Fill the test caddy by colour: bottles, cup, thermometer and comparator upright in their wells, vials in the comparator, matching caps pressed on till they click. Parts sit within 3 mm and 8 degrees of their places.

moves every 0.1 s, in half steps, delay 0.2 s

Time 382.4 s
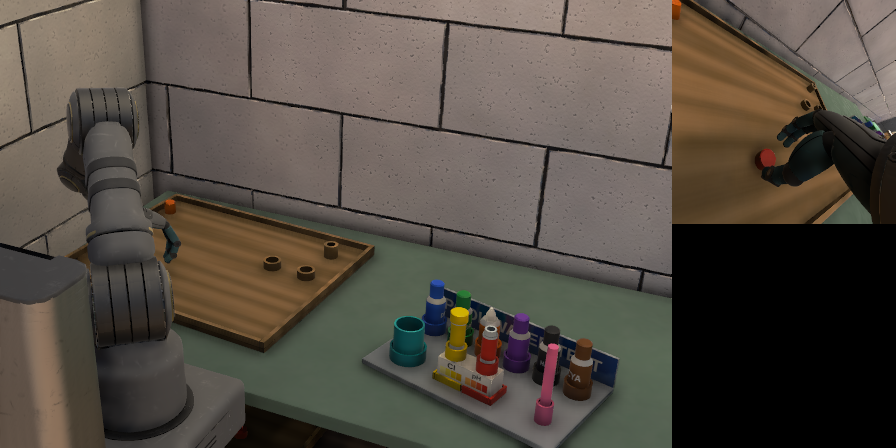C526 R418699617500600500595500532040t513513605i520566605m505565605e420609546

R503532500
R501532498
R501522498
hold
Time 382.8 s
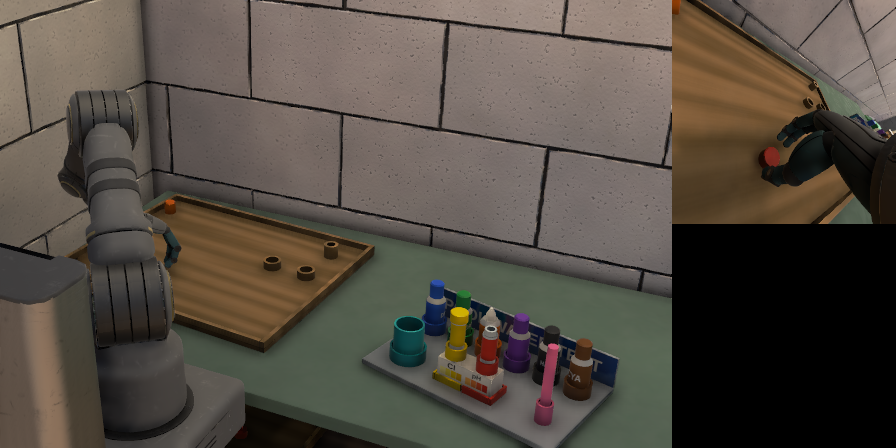C526 R418702617500600500595500531040t513513605i520566605m505565605e420611547

hold
Rt500504500i500497500m500497500
Rt500506500i500495500m500495500
Rt500506500m500495500
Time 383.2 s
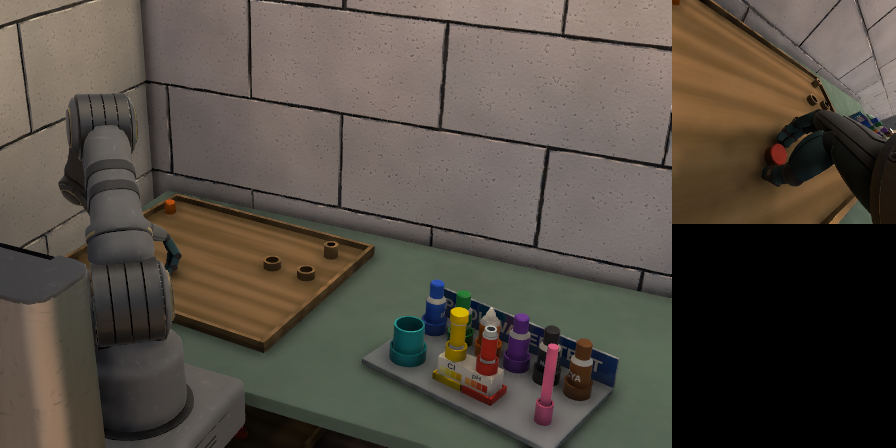C526 R418705617500600500595500531039t513514605i520565605m505565605e419611548

Rt500505500i500495500m500495500
Rt500505500i500495500m500495500
Rt500505500i500495500m500495500
Rt500505500i500495500m500495500
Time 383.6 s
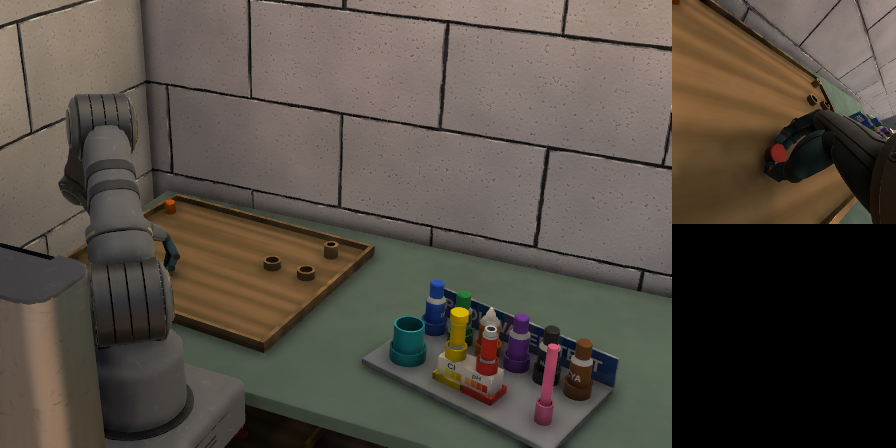C526 R418705617500600500595500531026t513520605i520559605m505559605e419611548

Rt499500500i500497500m500499500
Rt500504499i500499500m500498499
Rt500509497i500497499m500497498
R503498500t501513497i499496499m500495498
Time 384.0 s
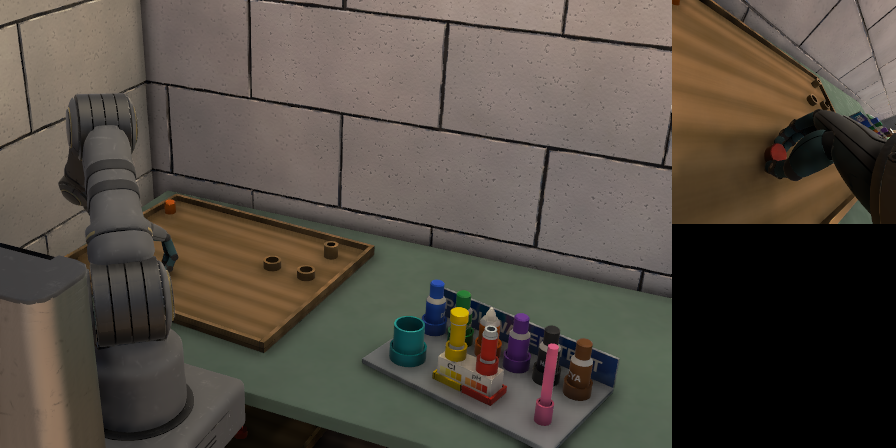C526 R418704617500600500595500531023t513521605i520556606m505556606e419611548

R502486501
R502470501t501511497i499494498m500494498
R501460498
R501460498
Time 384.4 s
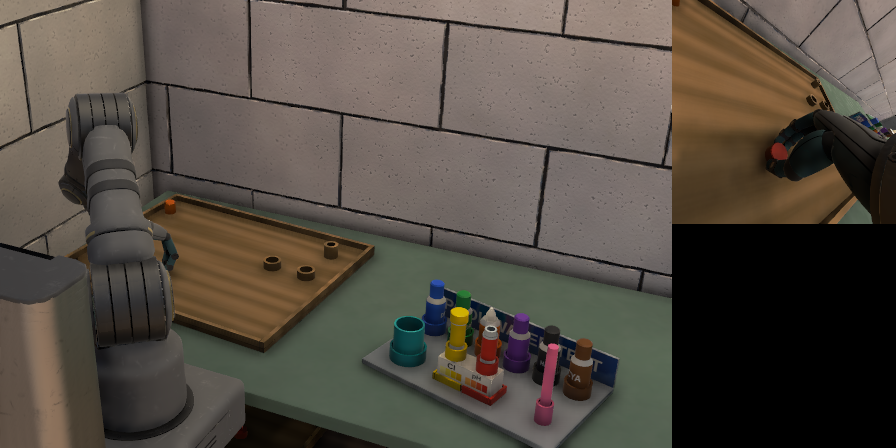C526 R418703617500600500595500531020t513523604i520557605m506556605e420611547

R501472498
hold
hold
R503498500
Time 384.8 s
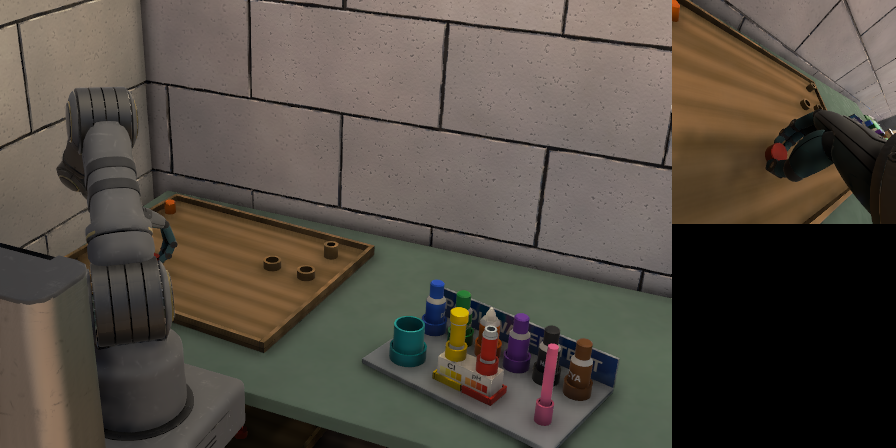C526 R418698617500600500595500531020t513523604i520556605m506556605e420608545

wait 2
R520490488
R540478476
R570464458
R591456445
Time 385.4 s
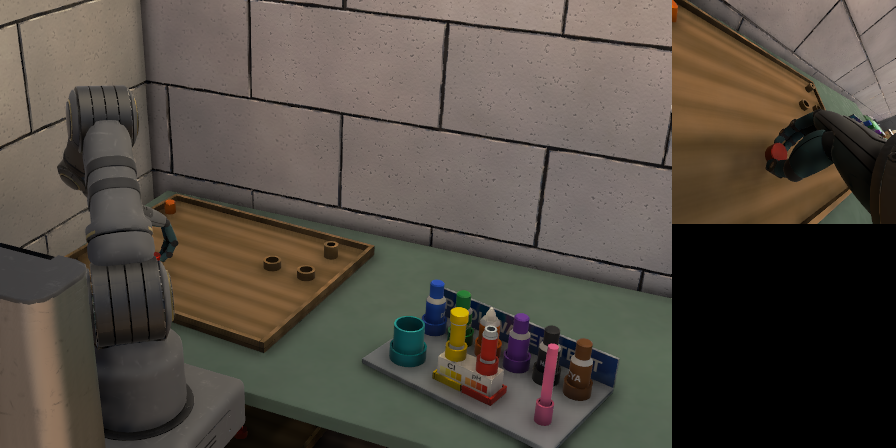C526 R420696615500600500595500531020t513523604i520556605m506556605e422606544

R608456433
R617460428
R623466424
R623470424
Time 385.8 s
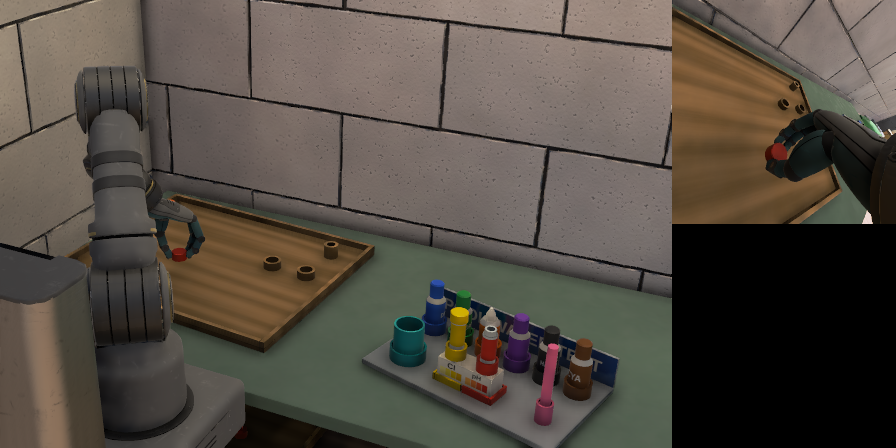C526 R436689605500600501595500531020t513523604i520556605m506556605e428596533

R623470424
R621472423
R623470424
R621472423501502498500
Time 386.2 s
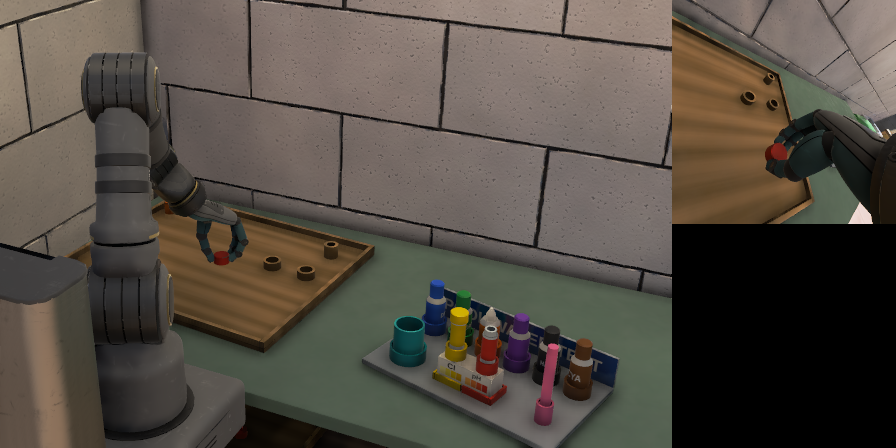C526 R457684593500600501595500531020t513523604i520556605m506556605e435589520

R623472424
R623472424
R621470426
R621470426
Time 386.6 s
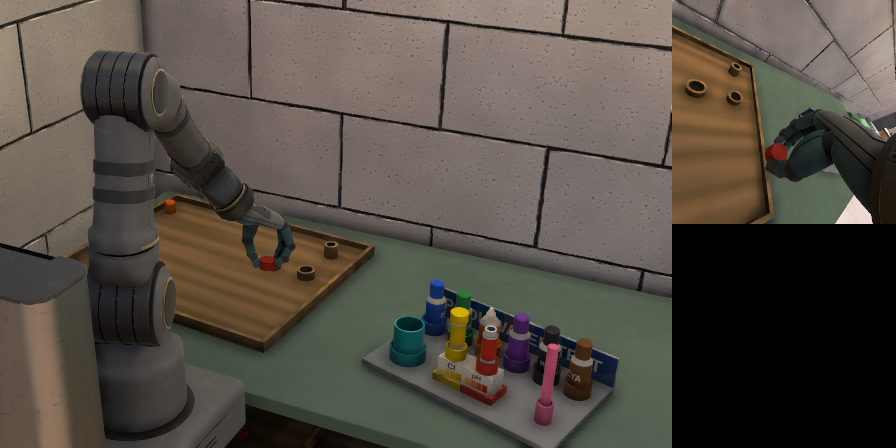C526 R477680580500600502595500530020t513523604i520556605m506556605e438586508

R621470426
R621472423
R621472423
R623470424
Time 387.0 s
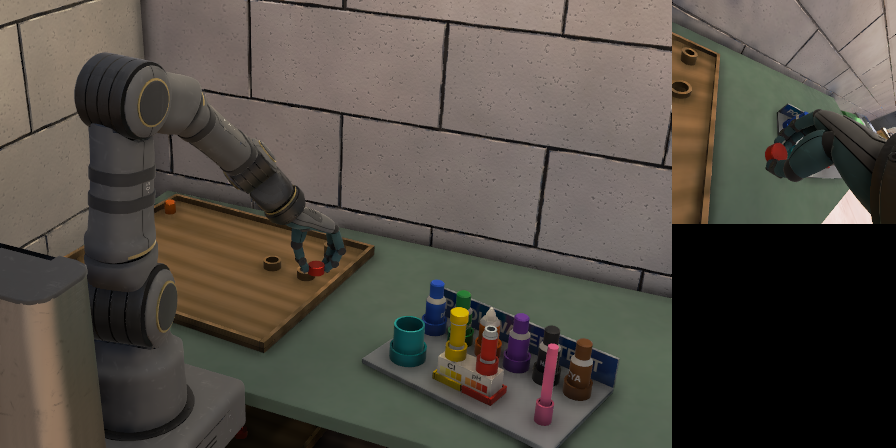C526 R498675567500600502595500530020t513523604i520556605m506556605e439585500

R621470426
R623470427
R623470424501502498500
R623472424
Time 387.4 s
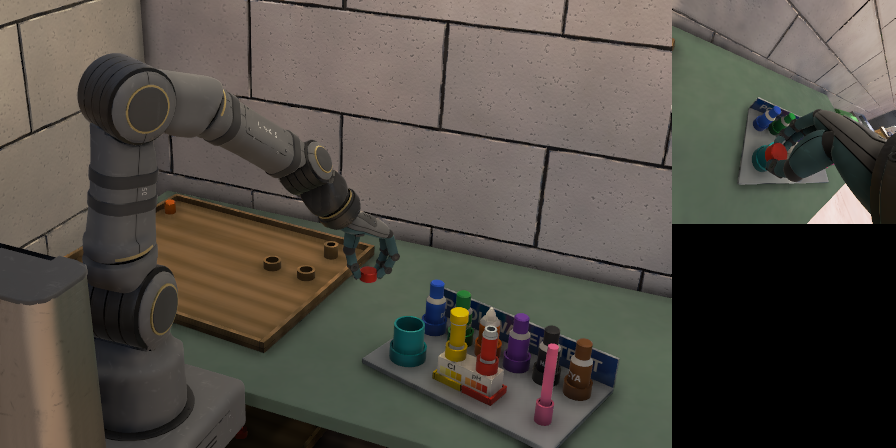C526 R520669553500600502595500530020t513523604i520556605m506556605e441585500

R623474424
R623482427
R619506429
R610530434
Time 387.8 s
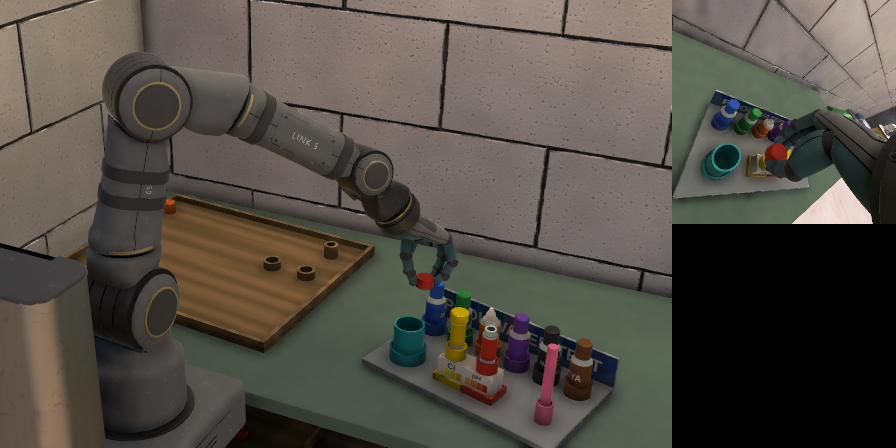C526 R541665540500600502596500529020t513523604i520556605m506556605e447586506

R588544445
R564540462
R536526478
R518512491t502511497
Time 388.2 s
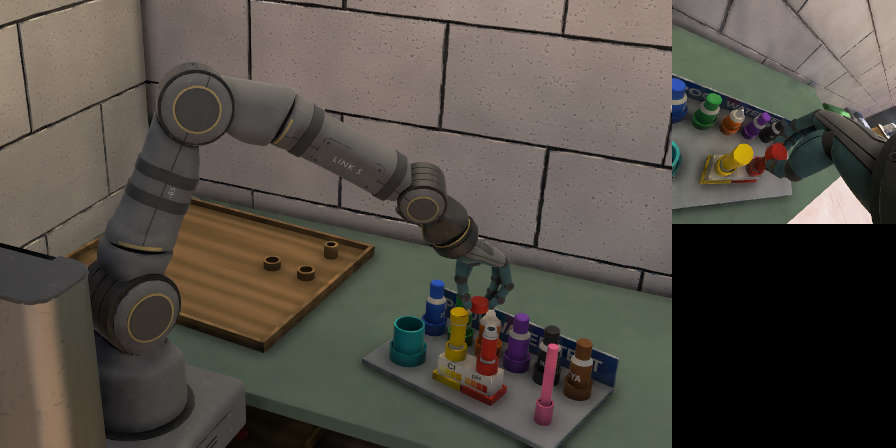C526 R554671532500600502596500529020t513523604i520556605m506556605e460591512

hold
hold
hold
hold
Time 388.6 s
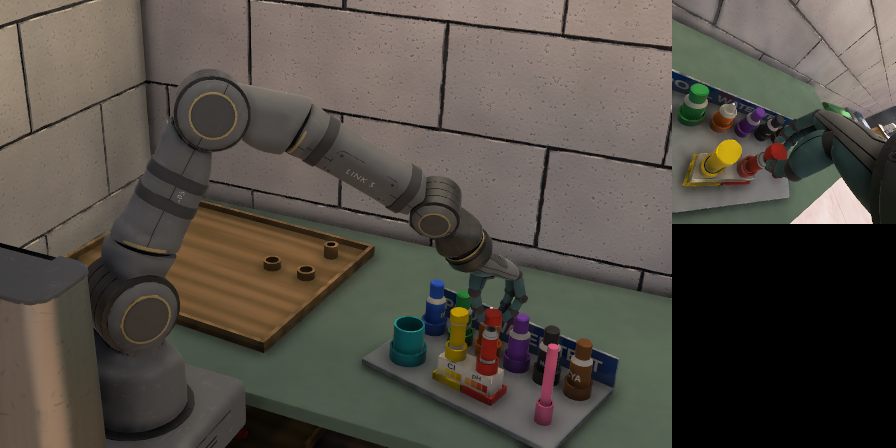C526 R556673531500600502596499529020t514523604i520556605m506556605e462592512

hold
R499500502
R497500503
hold
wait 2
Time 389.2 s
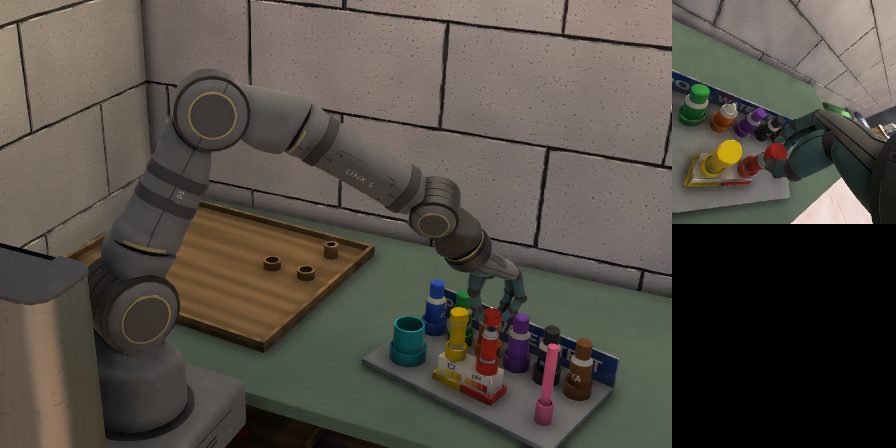C526 R556673531500600502596499529020t514523604i520556605m506556605e462592512

R500506500
R501512498
R501514498
R500514500
R500514500
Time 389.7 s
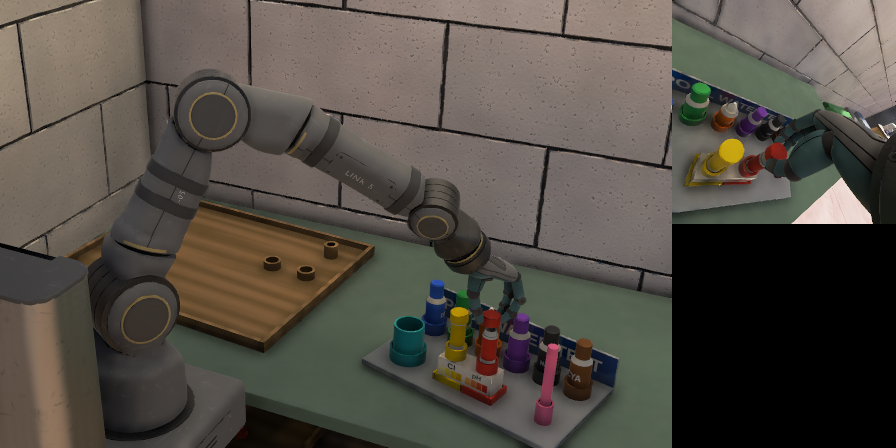C526 R556674531500600502596499529020t514523604i520556605m506556605e462592512

R500514500
R502512501t499511497
R502510501
hold
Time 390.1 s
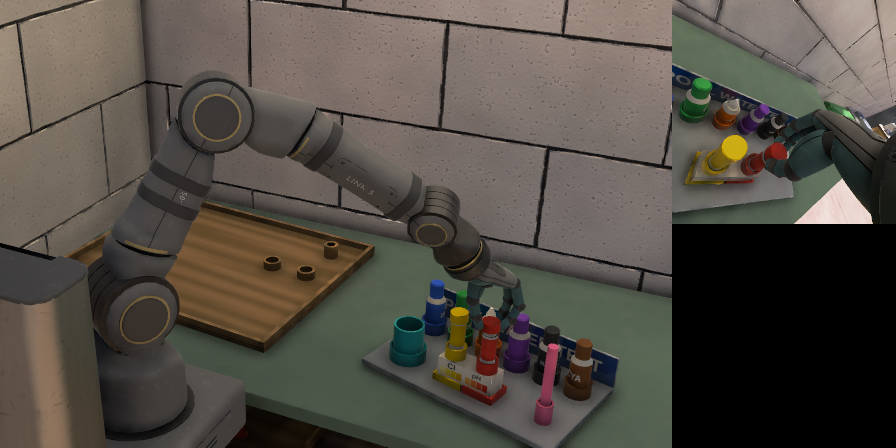C526 R556677531500600502596499529020t514523604i520556605m506556605e463593512

hold
hold
R499500502502504501500t501508498i499496499m500496499
R499500502502506501500t500503500i500499500m500499500
Rt500499500i500501500m500501500
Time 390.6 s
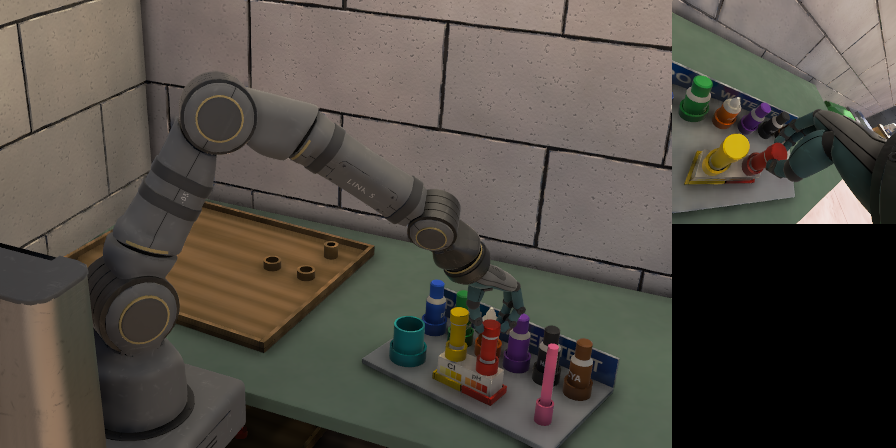C526 R556677531500600502596499529020t513523604i520556605m506556605e464593512

R502498501t500499500i500501500m500501500
R500488500t500499500i500502500m500502500
R500478500t500498500i500503500m500503500
R502474501496500499500t500494500i500506500m500506500
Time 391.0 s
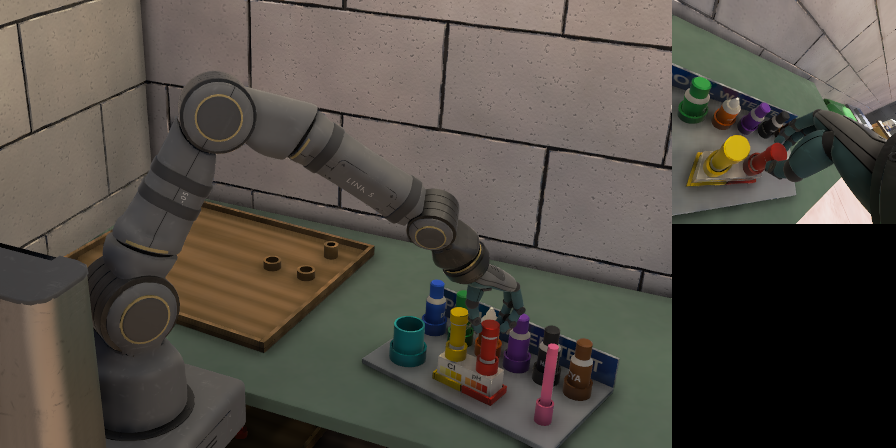C526 R556677531500600503596499527024t513521605i520558605m506557605e463593512

R503478503494500501500
R502488501494500501500
R502494501
hold
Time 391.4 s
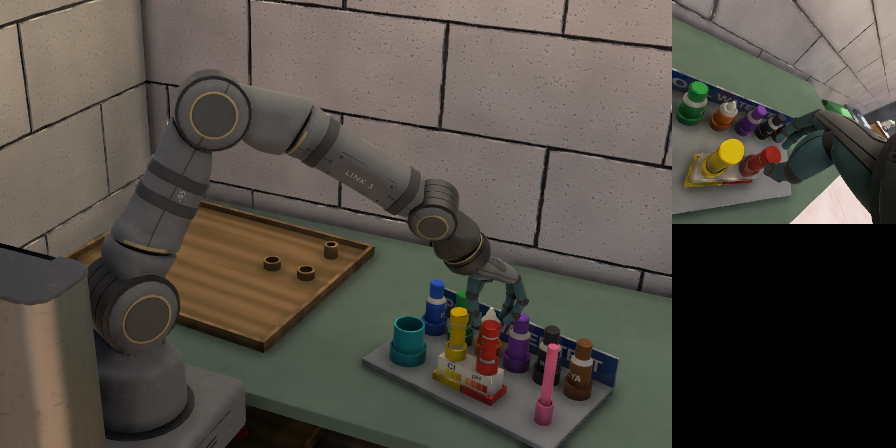C526 R556673531500600501596500527034t513516605i520563605m506563605e462592513

Rt500505500i500497500m500497500
Rt500506500i500495500m500495500
Rt500506500m500495500
Rt500505500i500495500m500494500
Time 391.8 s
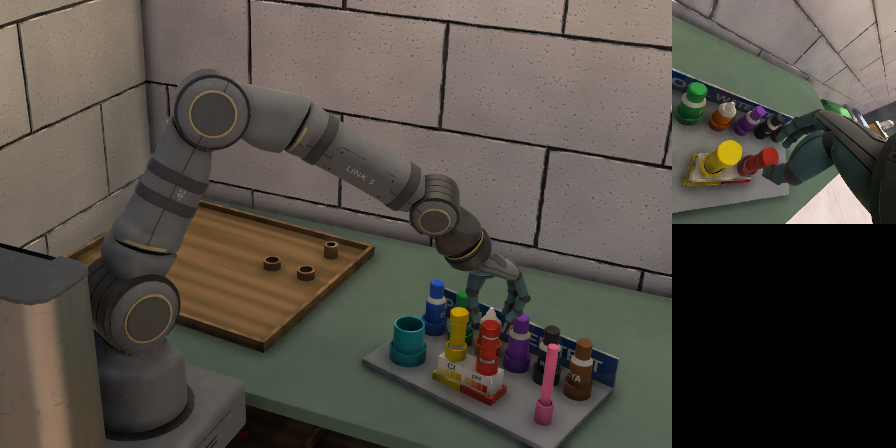C526 R556673531500600500596500527032t513517605i520562605m506562605e462592513

Rt500505500i500495500m500494500
Rt500505500i500495500m500494500
Rt500504500i500495500m500494500
Rt500505500i500495500m500494500
